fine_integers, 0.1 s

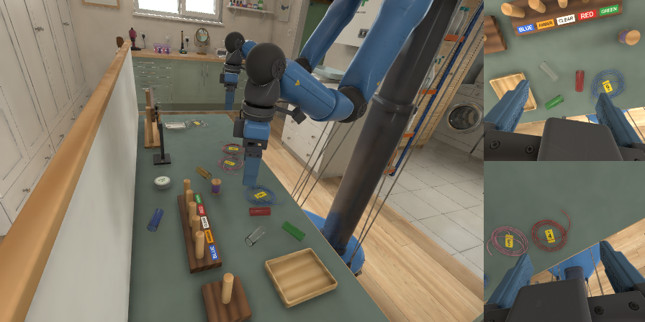R 518 -27 185, 0 0 -100, 0 -100 0, 94. L 431 465 191, 0 0 -100, 0 -100 0, 94. Base. Camera 462 925 477, -2 -86 -51, -99 -4 11
51814,-2704,18518,-31373,5,-42,9400,43056,46517,19137,-31370,0,-39,9400,0,0,0

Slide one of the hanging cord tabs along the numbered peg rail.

52095,-2336,18353,-31417,1,4,9400,43327,46881,18795,-31416,0,4,9400,2034,1597,599
